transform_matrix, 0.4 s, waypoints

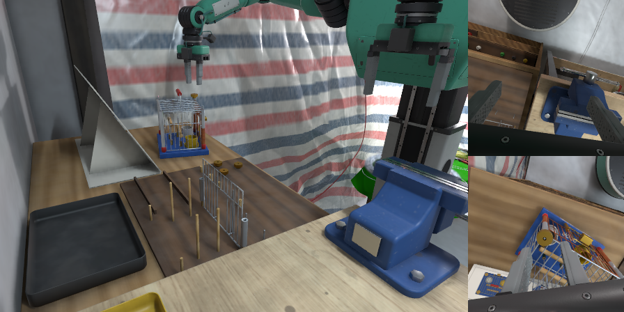R 370 -603 214, 0 0 -100, -37 93 0, 37. L 323 100 283, 0 0 -100, 0 100 0, 110. Base. Camera 911 373 387, -55 -74 -39, -81 59 2
right matrix: -0.928 -0.374 -0.002 0.370 -0.374 0.928 0.000 -0.603 0.002 0.001 -1.000 0.214; gripper: 0.037
left matrix: -1.000 0.000 -0.002 0.323 0.000 1.000 0.002 0.100 0.002 0.002 -1.000 0.283; gripper: 0.110
base: 0.000 0.000 0.000

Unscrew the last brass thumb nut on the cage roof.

right matrix: -0.910 -0.414 -0.003 0.370 -0.414 0.910 0.001 -0.606 0.002 0.002 -1.000 0.168
left matrix: -1.000 0.000 -0.002 0.323 0.000 1.000 0.001 0.100 0.002 0.001 -1.000 0.283
